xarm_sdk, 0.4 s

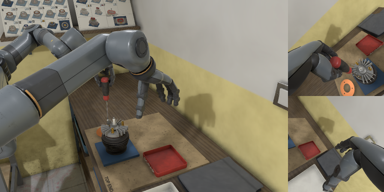R 514 -335 418, 0 1 -100, 94 35 0, 96, tips 17 -13 122, 29 106 123, 6 107 125, -18 107 121. L 492 63 349, -1 0 -100, -99 12 1, 18, tips 16 -30 123, 26 -70 125, 6 -58 122, -14 -43 56. Base. Camera 223 -862 738, 40 81 -43, 89 -45 -2
right.set_servo_cartesian([514.0, -335.1, 418.2, 179.8, -0.2, 110.6])
right.set_gripper_position(850)
right.move_thumb(16.9, -12.8, 121.9)
right.move_index(29.1, 106.0, 123.5)
right.move_middle(5.6, 107.0, 124.6)
right.move_ring(-18.0, 106.9, 121.1)
left.set_servo_cartesian([492.1, 62.6, 349.5, 179.2, -0.3, -97.1])
left.set_gripper_position(160)
left.move_thumb(16.1, -29.6, 123.2)
left.move_index(25.6, -69.8, 124.9)
left.move_middle(5.6, -58.5, 122.5)
left.move_ring(-13.5, -42.6, 56.3)
base.move(0.0, 0.0, 0.0)

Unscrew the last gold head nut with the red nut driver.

right.set_servo_cartesian([514.7, -335.2, 417.8, 179.8, -0.3, 110.6])
right.move_thumb(16.8, -12.7, 121.9)
right.move_index(29.1, 105.9, 123.5)
right.move_ring(-18.0, 106.8, 121.1)
left.set_servo_cartesian([494.1, 62.2, 349.5, 179.7, 0.3, -44.5])
left.set_gripper_position(32)
left.move_thumb(19.1, -39.6, 121.2)
left.move_index(24.6, -58.9, 122.9)
left.move_middle(5.6, -59.4, 122.5)
left.move_ring(-13.4, -42.2, 56.7)
base.move(0.0, -0.1, 0.0)
